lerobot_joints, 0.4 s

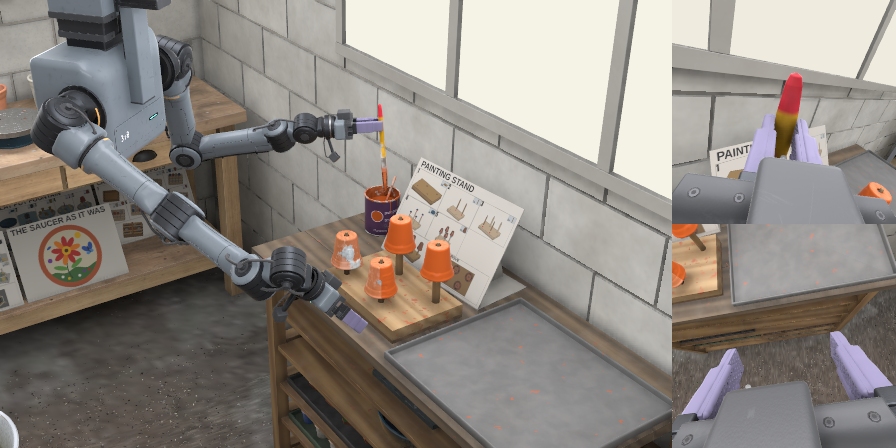R joints 57 1 48 46 -43 -88 -44, 734 -298 1177, 38 52 -76, 80 -59 0, 94. L joints -12 18 19 115 3 -16 24, 547 492 1268, 95 30 7, 30 -95 7, 20. Torso joints 725. Base. Camera 1303 -1848 2300, -31 82 -48, 94 35 -1
{"right_j1.pos": 57.1, "right_j2.pos": 0.6, "right_j3.pos": 48.5, "right_j4.pos": 45.6, "right_j5.pos": -43.0, "right_j6.pos": -87.9, "right_j7.pos": -43.5, "right_grip.pos": 100, "left_j1.pos": -11.7, "left_j2.pos": 18.1, "left_j3.pos": 18.5, "left_j4.pos": 115.2, "left_j5.pos": 3.5, "left_j6.pos": -16.5, "left_j7.pos": 23.6, "left_grip.pos": 21, "t1.pos": 724.8, "forward.pos": 0.0, "left.pos": 0.0, "turn_left.pos": 0.0}

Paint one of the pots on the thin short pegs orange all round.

{"right_j1.pos": 57.1, "right_j2.pos": 0.6, "right_j3.pos": 48.4, "right_j4.pos": 45.5, "right_j5.pos": -42.9, "right_j6.pos": -87.8, "right_j7.pos": -43.5, "right_grip.pos": 100, "left_j1.pos": -14.9, "left_j2.pos": 19.4, "left_j3.pos": 24.0, "left_j4.pos": 108.7, "left_j5.pos": 7.0, "left_j6.pos": -12.7, "left_j7.pos": 23.4, "left_grip.pos": 0, "t1.pos": 724.9, "forward.pos": 0.1, "left.pos": -0.1, "turn_left.pos": 0.0}
